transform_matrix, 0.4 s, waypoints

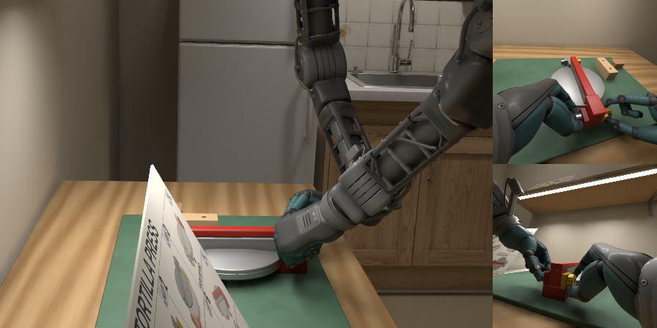R 182 30 48, 70 47 -54, 68 -23 69, 9, tips 14 29 124, 15 62 125, 7 44 68, -10 40 60. L 209 102 49, -33 -53 -78, -93 31 18, 6, tips 15 -31 124, 17 -60 125, 6 -44 68, -10 -40 60. Base. Camera 742 1114 496, -38 -89 -25, -92 38 4
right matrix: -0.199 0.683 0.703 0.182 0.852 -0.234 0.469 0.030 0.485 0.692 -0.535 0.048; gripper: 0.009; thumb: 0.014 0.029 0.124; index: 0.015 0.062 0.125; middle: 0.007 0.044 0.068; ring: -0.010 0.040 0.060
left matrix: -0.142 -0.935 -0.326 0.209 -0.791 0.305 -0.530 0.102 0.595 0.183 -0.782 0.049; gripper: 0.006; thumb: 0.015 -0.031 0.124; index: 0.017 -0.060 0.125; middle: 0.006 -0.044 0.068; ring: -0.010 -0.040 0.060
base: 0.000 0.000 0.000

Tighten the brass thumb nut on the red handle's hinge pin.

right matrix: 0.014 0.887 0.462 0.182 0.780 -0.298 0.549 0.029 0.625 0.353 -0.696 0.049; gripper: 0.000; thumb: 0.017 0.049 0.117; index: 0.018 0.044 0.118; middle: 0.007 0.044 0.064; ring: -0.010 0.041 0.057
left matrix: -0.371 -0.928 -0.021 0.208 -0.718 0.301 -0.627 0.104 0.589 -0.217 -0.779 0.049; gripper: 0.000; thumb: 0.017 -0.051 0.118; index: 0.019 -0.041 0.118; middle: 0.006 -0.044 0.064; ring: -0.010 -0.041 0.057
